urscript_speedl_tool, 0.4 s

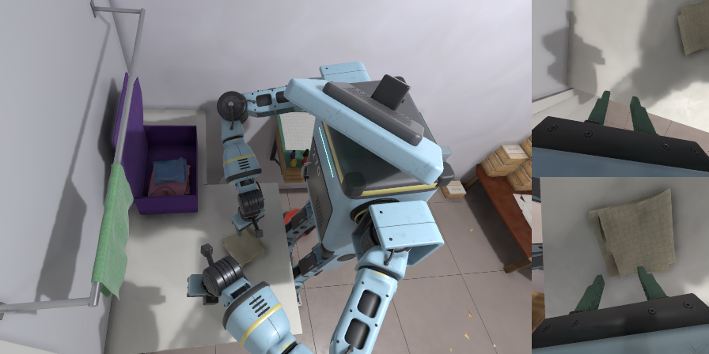R 76 1092 506, 3 100 1, -80 3 -60, 59. L -55 928 226, -26 96 5, 96 26 12, 36. Base. Camera 1139, 11 82 56, 99 -13 0

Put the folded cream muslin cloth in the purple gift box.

speedl(in_tool([0.022, 0.008, -0.019, 0.00, -0.01, -0.36]), a=5) # right
rq_move(129) # right
speedl(in_tool([0.000, 0.000, 0.000, 0.00, 0.00, 0.00]), a=5) # left
rq_move(171) # left
set_base([0.000, 0.000, 0.000])
